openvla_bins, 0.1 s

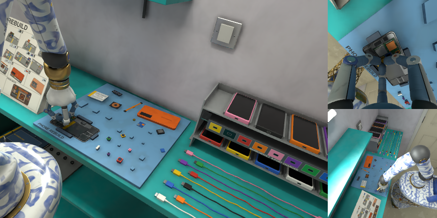R -361 43 795, -16 80 58, 99 12 11, 7, tips 0 -12 132, 10 6 132, -9 5 133. Base. Camera 1375, 17 -80 -57

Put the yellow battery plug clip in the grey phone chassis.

128 129 128 128 128 128 0 128 128 128 128 128 128 128 128 128 128 128 128
